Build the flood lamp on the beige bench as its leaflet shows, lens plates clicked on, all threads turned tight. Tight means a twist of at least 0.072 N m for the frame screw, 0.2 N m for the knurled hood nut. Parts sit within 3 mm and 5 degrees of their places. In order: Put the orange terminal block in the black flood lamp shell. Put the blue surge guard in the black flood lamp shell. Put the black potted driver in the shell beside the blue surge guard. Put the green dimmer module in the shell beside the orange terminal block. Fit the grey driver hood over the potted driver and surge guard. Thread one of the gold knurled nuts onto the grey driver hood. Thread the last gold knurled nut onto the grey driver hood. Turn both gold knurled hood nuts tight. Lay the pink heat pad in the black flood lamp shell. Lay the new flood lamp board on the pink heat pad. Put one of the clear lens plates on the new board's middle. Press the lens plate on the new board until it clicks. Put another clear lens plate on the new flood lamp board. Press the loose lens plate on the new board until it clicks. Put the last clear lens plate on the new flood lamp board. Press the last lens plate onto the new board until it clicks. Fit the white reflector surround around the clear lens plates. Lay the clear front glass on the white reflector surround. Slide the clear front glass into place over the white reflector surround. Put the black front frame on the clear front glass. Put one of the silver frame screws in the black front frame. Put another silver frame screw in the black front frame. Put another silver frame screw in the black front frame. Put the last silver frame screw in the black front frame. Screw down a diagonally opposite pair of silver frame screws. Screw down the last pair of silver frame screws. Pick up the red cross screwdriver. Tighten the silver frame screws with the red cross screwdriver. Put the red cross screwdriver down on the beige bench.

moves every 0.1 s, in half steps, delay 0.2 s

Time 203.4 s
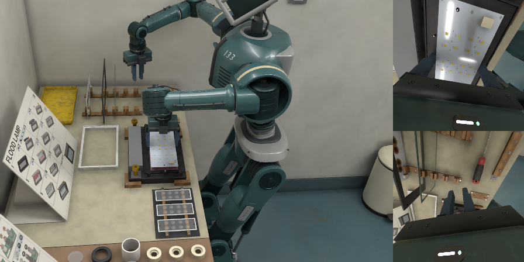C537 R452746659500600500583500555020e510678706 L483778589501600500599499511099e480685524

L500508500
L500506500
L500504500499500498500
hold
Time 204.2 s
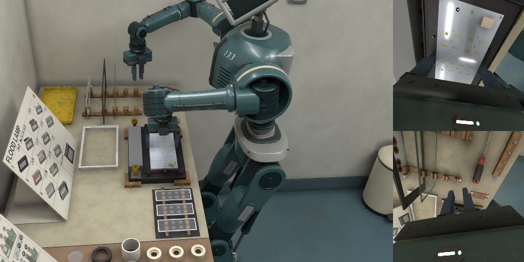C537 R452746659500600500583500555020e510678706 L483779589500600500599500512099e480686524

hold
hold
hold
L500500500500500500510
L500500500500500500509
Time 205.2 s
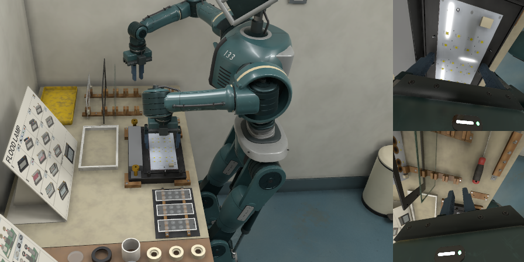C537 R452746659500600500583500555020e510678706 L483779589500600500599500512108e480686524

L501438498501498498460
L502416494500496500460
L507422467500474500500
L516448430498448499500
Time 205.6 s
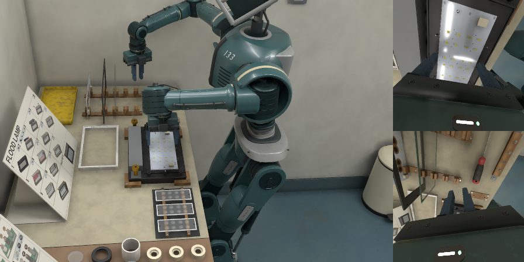C537 R452746659500600500583500555020e510678706 L483770589501600500599499512086e479679521

L521478402498428499500
L523496394500422500500
L524506392500420500500e527490397
Re500500500 L524508392498418499500
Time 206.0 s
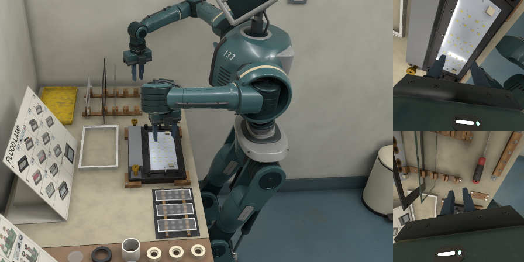C537 R452746659500600500583500555020e510678706 L486761574501600500587499549059e482673503

L524510392498418499500
L524512392498420499500
L522510392499420502500e565504401
L523516394499422502500e573508403
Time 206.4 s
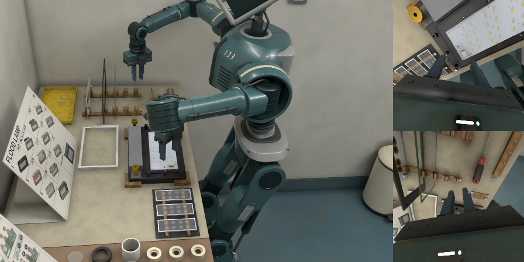C537 R452746659500600500583500555020e510678706 L492763549501600500540499592059e491673481

L521534412500434500500
L515554434498450499500e558548443
L508560461498470499500e536556472
L503550482e515540491
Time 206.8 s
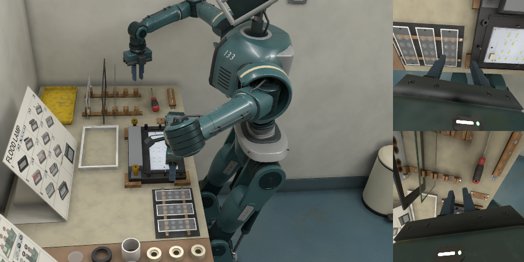C537 R452746659500600500583500555020e510678706 L496768532500600501497499600059e505678465

L499530498e499518502
hold
L499502502
hold
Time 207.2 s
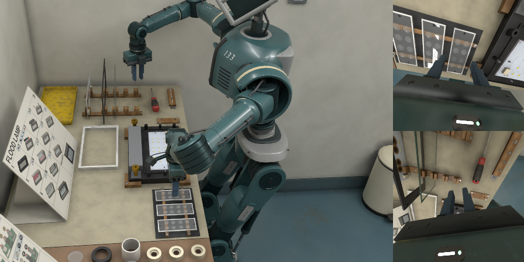C537 R452746659500600500583500555020e510678706 L496777528500600500488500599059e507684464

L500502500
hold
hold
hold
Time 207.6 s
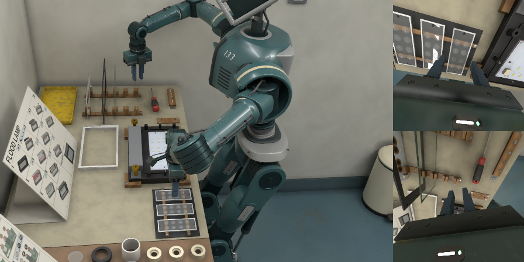C537 R452746659500600500583500555020e510678706 L496777529500600500488500599059e507684464

L500514500
L498530499
L498538499
L498532499
L500520500
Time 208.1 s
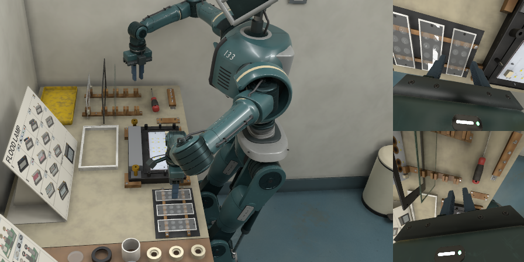C537 R452746659500600500583500555020e510678706 L496781529500600500488500599059e506687465

hold
L500502500
L500500500500500500478
hold
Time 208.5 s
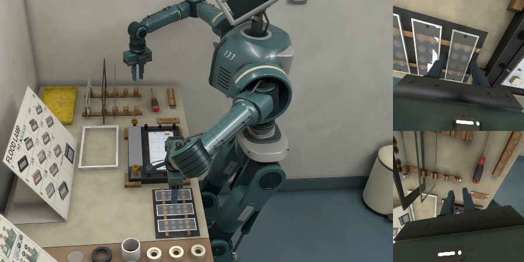C537 R452746659500600500583500555020e510678706 L496784529500600500488500599059e506689465

hold
hold
hold
hold
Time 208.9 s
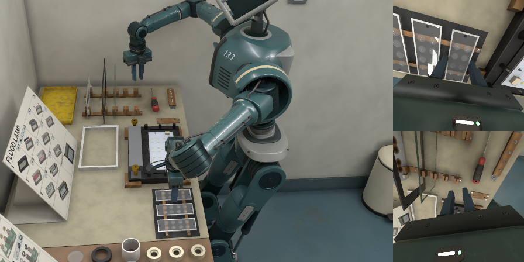C537 R452746659500600500583500555020e510678706 L496785529500600500488500599049e506689466

L500478500
L500454500e503468490
L498426506e503456490
L497412518e494450498
L490426553
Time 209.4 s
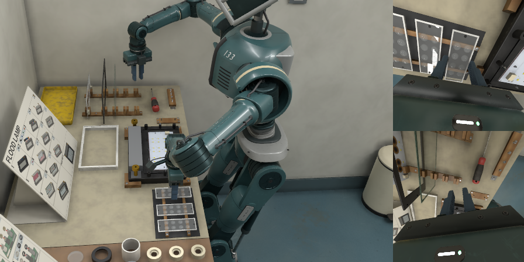C537 R452746659500600500583500555020e510678706 L496778529500600500488500599049e507683464

L482454586
L476474608
L475480611e427506599
L475482611e437506601
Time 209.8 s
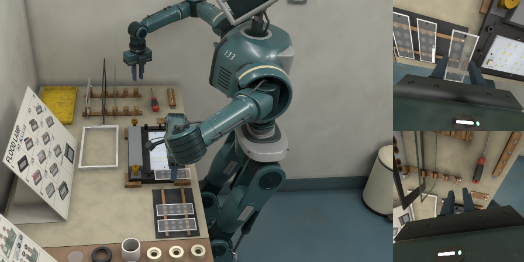C537 R452746659500600500583500555020e510678706 L493765541500600500488500599049e496680475

L475484611e447506602
L475498611e457516602
L476514608e468524601
L478534600e478536600
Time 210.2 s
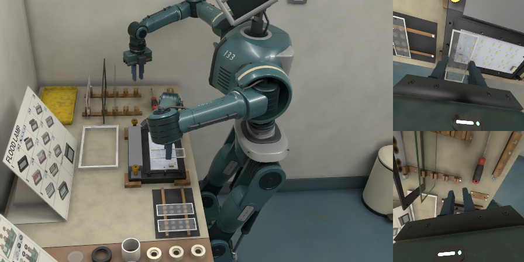C537 R452746659500600500583500555020e510679706 L488762564500600499488501599049e484682496

L480548586e488538586
L486552554
L493544521
L499528502
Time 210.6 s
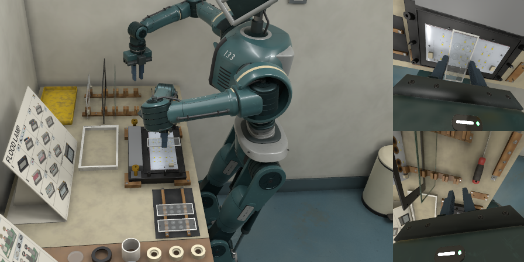C537 R452746659500600500583500555020e510679706 L484769584501600499488501599049e481689514

L501512498
hold
L498500499
hold
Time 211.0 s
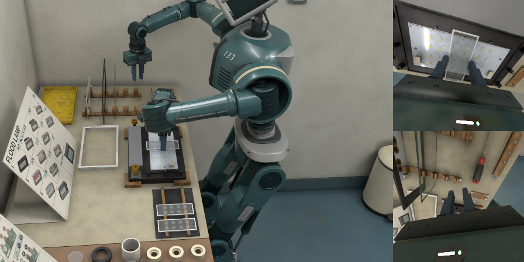C537 R452746659500600500583500555020e510679706 L483774585500600500488500599049e481691514

hold
hold
L500506500
L500512500501502498500
L502514501
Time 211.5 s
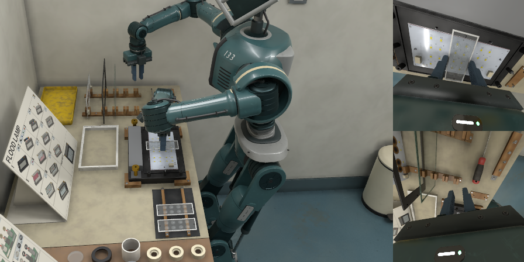C537 R452746659500600500583500555020e510679706 L483774585500600500488500599049e481692515

L500514500
L500514500
L500514500
hold
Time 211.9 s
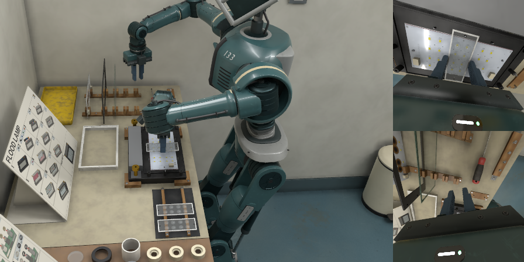C537 R452746659500600500583500555020e510679706 L483777585501600500489500599049e482693515

hold
hold
L500500500498500499510
L500500500498500499506
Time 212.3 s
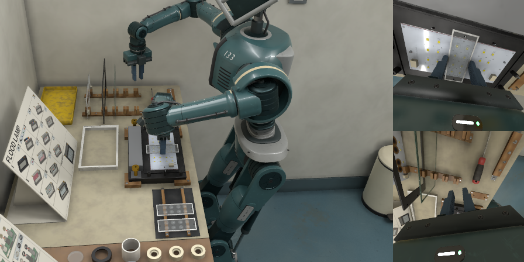C537 R452746659500600500583500555020e510679706 L483778585501600500489500599049e482694515

L500500500500500500500
hold
hold
L500492500
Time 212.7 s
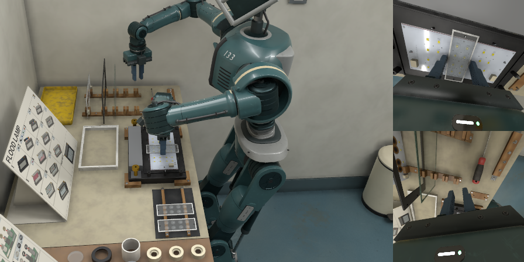C537 R452746659500600500583500555020e510679706 L483778585501600500489500599055e482694515

L500486500501500502500
L500488500
L500494500
hold
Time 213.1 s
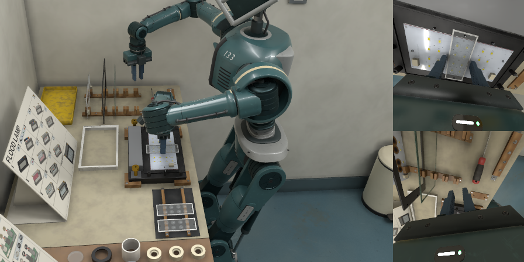C537 R452746659500600500583500555020e510679706 L484776585500600501489499599055e482693515

hold
L500500500500500500485
hold
hold
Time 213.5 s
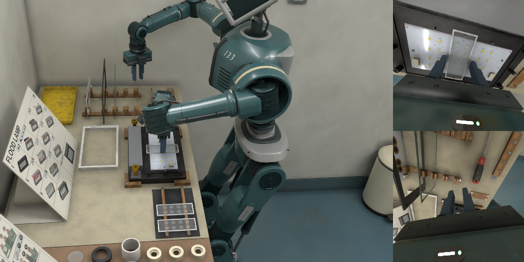C537 R452746659500600500583500555020e510679706 L483776585500600500489500599053e482693514

hold
hold
L500502500
L500506500
L500510500
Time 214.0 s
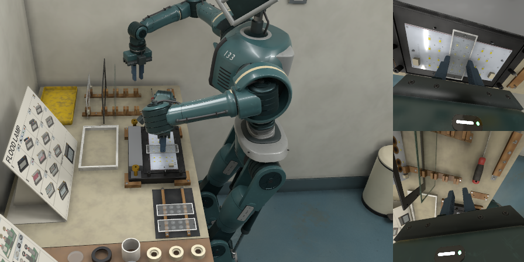C537 R452746659500600500583500555020e510679706 L483776585500600501489499599040e482693514

L500510500
L500512500
L500512500
L500516500
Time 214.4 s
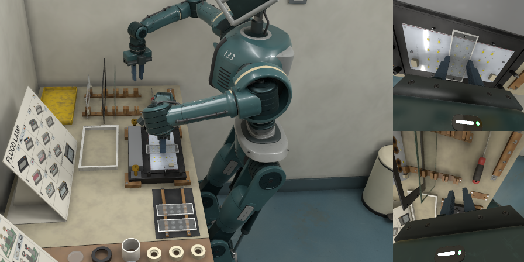C537 R452746659500600500583500555020e510679706 L483778585500600501489499599040e482694515

L500520500
L500520500
hold
hold
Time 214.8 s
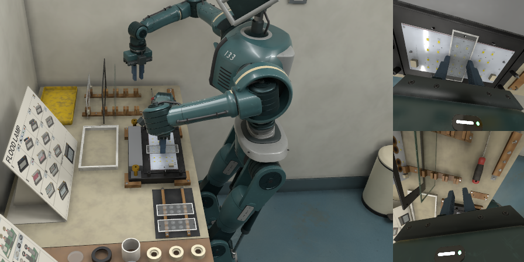C537 R452746659500600500583500555020e510679706 L483778585500600500489500599040e482694515

L500498500
L501474496501500498519
L503442482
L508422463
L513432433
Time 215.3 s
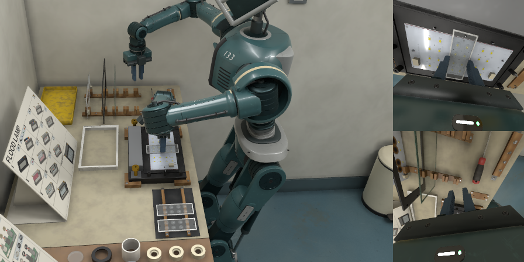C537 R452746659500600500583500555020e510679706 L484773584501600501489500599051e482691512

L517452409e515452409
L521478394
L522494390
L525506389498500499500
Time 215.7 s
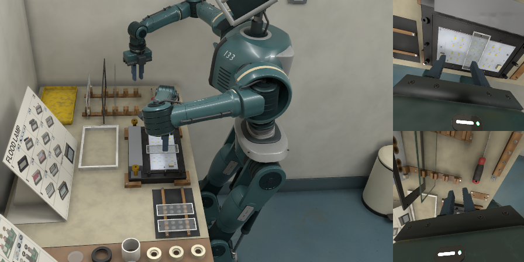C537 R452746659500600500583500555020e510679706 L487762567500600501489499599059e485682495

L523510388e556486403
L523512388e567484402
L523514388500498500500e578488407
L523518388e587490411
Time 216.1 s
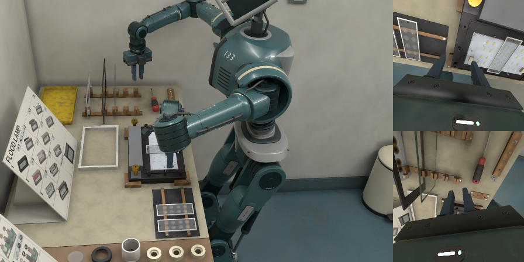C537 R452746659500600500583500555020e510678706 L492764541500600501489500599059e497679474

L522526392e590496424
L519538402e591514435
L518550414e583528451
L513550435498500499500e560528468
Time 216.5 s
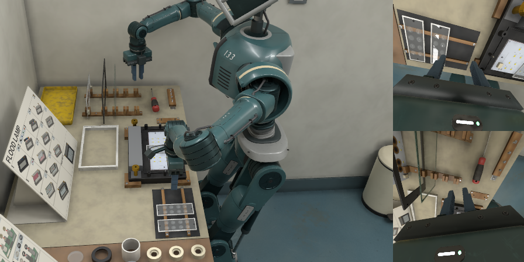C537 R452746659500600500583500555020e510678706 L496769522500600501488499599059e515679457

L507536456e537518483
L503520480e521514491
L502508492e511510497
Le504506499
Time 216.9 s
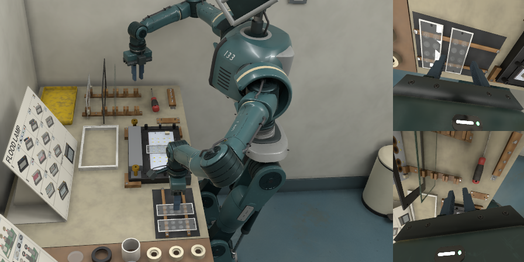C537 R452746659500600500583500555020e510678706 L498777512500600500488500599059e525683452

hold
hold
L498514499
L498530499
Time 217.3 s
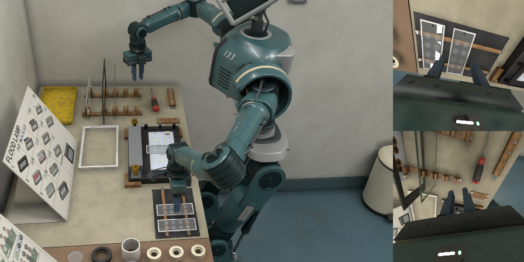C537 R452746659500600500583500555020e510678706 L498777511500600500488500599059e526684452

L498538499
L498532499499500502500
L500518500
L500506500
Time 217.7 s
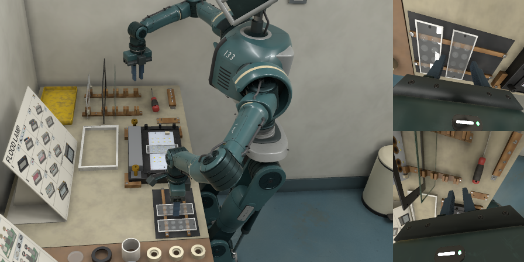C537 R452746659500600500583500555020e510678706 L498784511500600500488500599059e524687453

L500502500
L500502500500500500478
L500500500
hold
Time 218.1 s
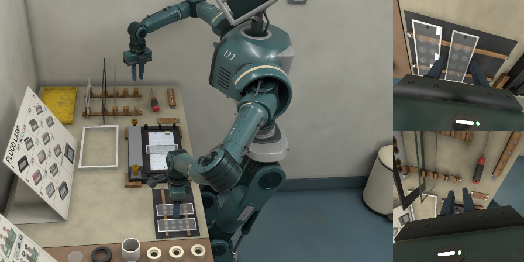C537 R452746659500600500583500555020e510678706 L498785511500600500488500599056e524688454

hold
hold
hold
L500482500
L501460504
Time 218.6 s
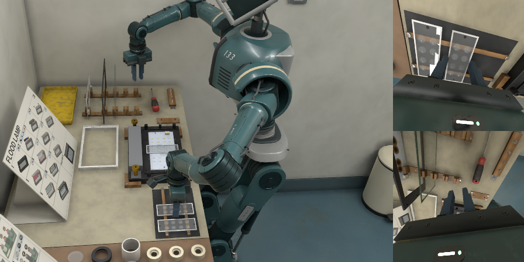C537 R452746659500600500583500555020e510678706 L498784511500600500488500599049e524688454

L496440524
L492430547e470476511
L488432569
L485444583
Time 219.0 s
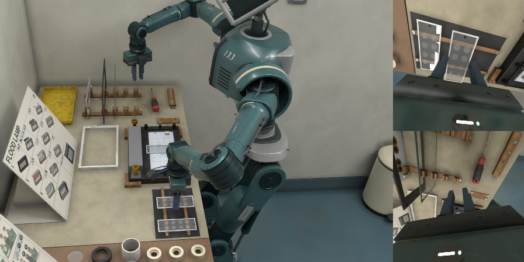C537 R452746659500600500583500555020e510678706 L497773516499600500488500599049e523684454

L482462593
L480476600
L481486605e413512581
L481490605e419510591
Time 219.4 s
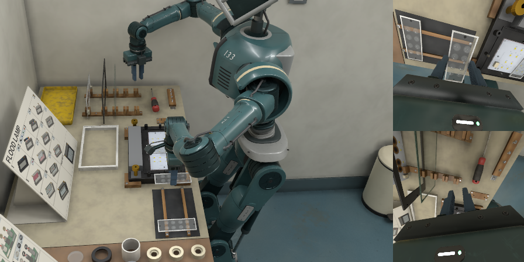C537 R452746659500600500583500555020e510678706 L494765534500600500488500599049e506684464

L481490605e428510593
L481490605e439510594
L481490605
L481494605
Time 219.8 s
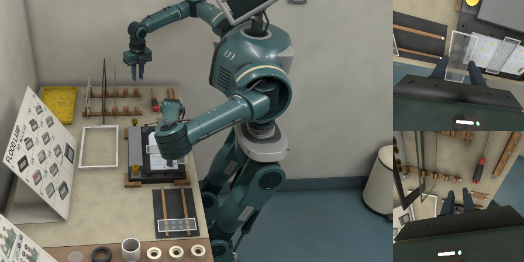C537 R452746659500600501583500555020e510678706 L489762559500600499488500599049e491686484

L481502605
L480512602
L480520602
L482524601
